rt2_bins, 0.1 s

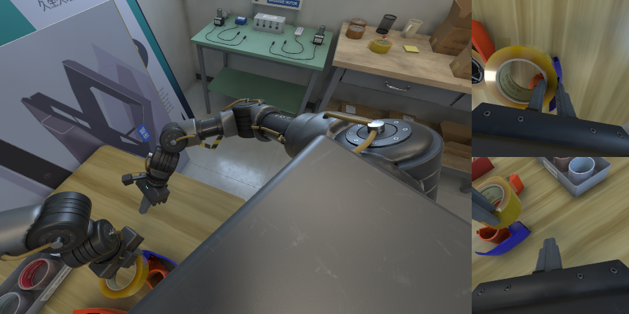R 486 26 126, -3 67 -74, 100 3 -1, 0. L 370 113 129, -1 0 -100, 25 -97 -1, 21. Base. Camera 112 -50 757, 41 -39 -82, -69 -73 0

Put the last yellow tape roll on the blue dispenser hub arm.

0 127 128 128 128 128 128 254 127 128 128 128 128 128 221 113 128 128
